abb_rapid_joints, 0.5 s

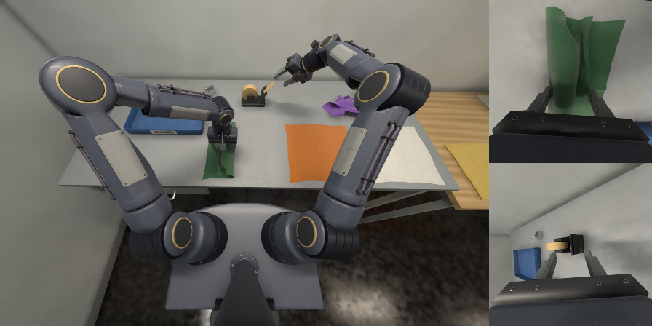R joints 4 47 -1 57 22 56 -10, 696 -166 1008, 38 56 -74, -1 -80 -60, 55. L joints 2 42 31 108 -51 59 61, 417 89 880, 0 7 -100, 0 100 7, 73. Torso joints 495. Base. Head 0 63. Camera 37 0 1489, 45 0 -89, 0 -100 0
T_ROB_R: MoveAbsJ [3.5,47.4,-1.2,56.9,22.2,55.8,-9.9], vmax, fine, tool0;
T_ROB_R: g_MoveTo 54.7;
T_ROB_L: MoveAbsJ [2.1,41.7,31.1,108.4,-51.4,58.8,60.9], vmax, fine, tool0;
T_ROB_L: g_MoveTo 72.6;
Set_torso [495.2];
Set_base [0.0,0.0,0.0];
Set_head [-0.1,63.0];

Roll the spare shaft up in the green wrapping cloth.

T_ROB_R: MoveAbsJ [3.5,47.3,-1.2,56.9,22.2,55.9,-9.8], vmax, fine, tool0;
T_ROB_L: MoveAbsJ [2.8,42.1,31.2,108.8,-51.8,57.7,61.0], vmax, fine, tool0;
T_ROB_L: g_MoveTo 59.5;
Set_base [0.1,0.0,0.0];
